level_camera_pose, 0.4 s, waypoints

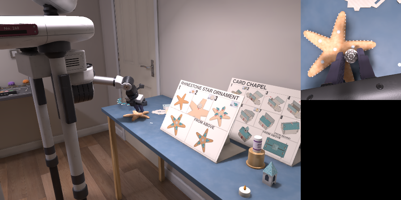R -88 498 1400, 24 88 41, 87 0 -50, 24. Base. Camera 555, -1 30 95, 100 4 0
R478625600524588541587500450024 B500500500

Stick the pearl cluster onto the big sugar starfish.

R473626610520589542590500456000 B500499500
